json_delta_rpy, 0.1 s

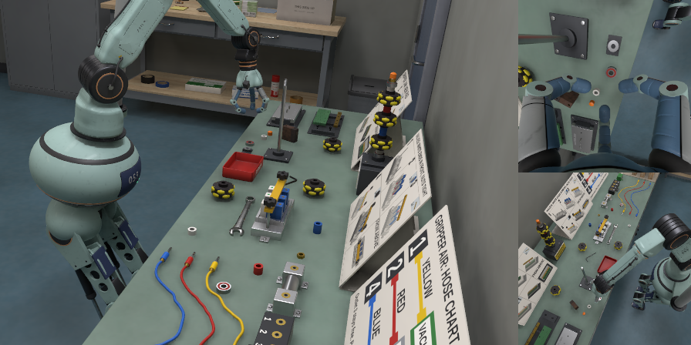R 364 325 129, 17 -4 -99, -91 38 -17, 44, tips 0 -30 133, 26 15 133, -26 15 133. Base. Camera 741 -1496 755, -16 89 -42, 97 21 8

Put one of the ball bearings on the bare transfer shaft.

{"arm": {"position": {"x": -0.9, "y": 2.5, "z": -14.9}, "rotation": {"roll": 0.7, "pitch": 2.4, "yaw": -2.5}}}
